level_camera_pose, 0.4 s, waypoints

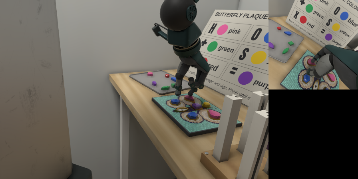R 155 220 550, -19 97 12, 92 13 36, 16, tips 15 25 124, 15 68 125, 6 43 74. Base. Camera 262, 1 37 93, 100 -3 0
R539555388481597512592513536016t500500500i500500500m500500500 B500500500

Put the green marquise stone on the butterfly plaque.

R536549394489599498578510562017i499502500
